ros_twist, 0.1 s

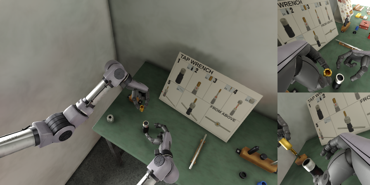R 645 7 80, -3 91 -41, 100 3 0, 49, tips 15 15 124, 23 78 125, 5 79 125, -11 40 66, -27 38 59. L 669 104 171, -33 -48 -81, -90 42 12, 7, tips 15 -29 124, 21 -58 126, 5 -45 62, -12 -43 56, -28 -40 51. Base. Camera 355 -230 1011, 35 40 -84, 73 -68 -2

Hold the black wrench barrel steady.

right_twist: {linear: {x: 0.002, y: 0.081, z: -0.031}, angular: {x: 0.00, y: 0.00, z: 0.00}}
right_gripper: {position: 0.040}
right_thumb: {thumb_x: 0.000, thumb_y: 0.000, thumb_z: 0.000}
right_index: {index_x: -0.001, index_y: -0.012, index_z: 0.000}
right_middle: {middle_x: 0.000, middle_y: -0.013, middle_z: 0.000}
right_ring: {ring_x: 0.000, ring_y: 0.000, ring_z: 0.000}
right_little: {little_x: 0.000, little_y: 0.000, little_z: 0.000}
left_twist: {linear: {x: 0.000, y: 0.000, z: 0.000}, angular: {x: 0.00, y: 0.00, z: 0.00}}
left_gripper: {position: 0.000}
left_thumb: {thumb_x: 0.000, thumb_y: 0.000, thumb_z: 0.000}
left_index: {index_x: 0.000, index_y: 0.000, index_z: 0.000}
left_middle: {middle_x: 0.000, middle_y: 0.000, middle_z: 0.000}
left_ring: {ring_x: 0.000, ring_y: 0.000, ring_z: 0.000}
left_little: {little_x: 0.000, little_y: 0.000, little_z: 0.000}
cmd_vel: {linear: {x: 0.000, y: 0.000}, angular: {z: 0.00}}
